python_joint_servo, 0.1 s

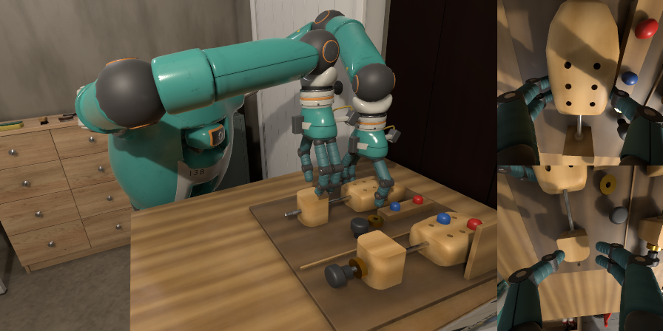R joints 121 43 -72 87 -83 96 -78, 528 -26 922, 1 -2 -100, 86 -51 2, 46, tips 0 -32 146, 12 31 147, -12 31 147. L joints 141 44 -121 81 -54 65 22, 574 97 860, -2 1 -100, 89 -45 -2, 75, tips 0 47 145, 12 -46 146, -12 -43 147. Torso joints 370. Base. Camera 789 -464 1160, -66 65 -37, 72 69 -8
right.servo_j([2.118, 0.748, -1.265, 1.518, -1.440, 1.673, -1.354])
right.gripper.move(0.046)
right.move_thumb(0.000, -0.032, 0.146)
right.move_index(0.012, 0.031, 0.147)
right.move_middle(-0.012, 0.031, 0.147)
left.servo_j([2.463, 0.776, -2.107, 1.417, -0.951, 1.141, 0.392])
left.gripper.move(0.075)
left.move_thumb(0.000, 0.047, 0.145)
left.move_index(0.012, -0.046, 0.146)
left.move_middle(-0.012, -0.043, 0.147)
torso.move(0.370)
base.move(0.000, 0.000, 0.000)

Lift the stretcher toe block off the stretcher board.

right.servo_j([2.148, 0.756, -1.290, 1.441, -1.421, 1.674, -1.230])
right.gripper.move(0.025)
right.move_thumb(0.000, -0.022, 0.143)
right.move_index(0.012, 0.024, 0.145)
right.move_middle(-0.012, 0.024, 0.145)
left.servo_j([2.463, 0.779, -2.103, 1.417, -0.947, 1.141, 0.389])
left.gripper.move(0.060)
left.move_thumb(0.000, 0.003, 0.133)
left.move_index(0.012, -0.011, 0.139)
left.move_middle(-0.012, -0.008, 0.139)
torso.move(0.369)
